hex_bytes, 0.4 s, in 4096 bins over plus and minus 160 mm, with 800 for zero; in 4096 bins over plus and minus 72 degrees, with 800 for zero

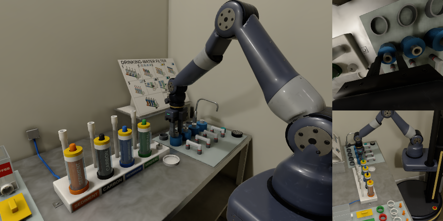R 51 361 778, 0 100 0, 67 0 74, 42. Base. Camera 418, 0 31 95, 100 -1 0

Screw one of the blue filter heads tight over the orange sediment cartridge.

7FB7F680A800800800FF7800800800
